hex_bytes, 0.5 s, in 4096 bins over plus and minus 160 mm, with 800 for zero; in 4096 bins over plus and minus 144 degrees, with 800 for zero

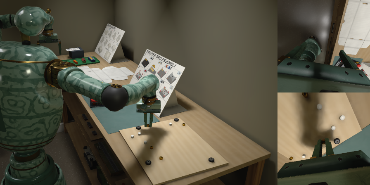R 50 667 1116, 0 100 1, -100 0 5, 13. L -561 481 1671, 0 100 0, 94 0 34, 110. Base. Camera 720, 0 41 91, 100 -1 0

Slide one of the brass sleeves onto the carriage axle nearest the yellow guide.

403A326548027FE7FAFFF800800800800800800000800800800
